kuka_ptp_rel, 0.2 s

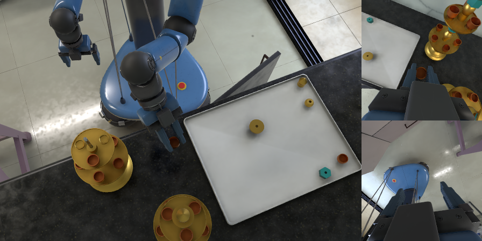R joints 1 -30 140 0 -110 -1, 240 -220 -1, 0 0 -100, 0 -100 0, 94. L joints -26 31 102 -34 -105 39, 633 80 212, 56 32 -76, 50 -86 0, 29. Torso joints 639. Base. Camera 910 74 1062, -37 3 -93, 8 100 0

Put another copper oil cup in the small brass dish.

L: PTP_REL {A1 -5.04, A2 3.22, A3 -2.51, A4 -2.71, A5 -2.66, A6 2.69}
L: GRIP(22.9)
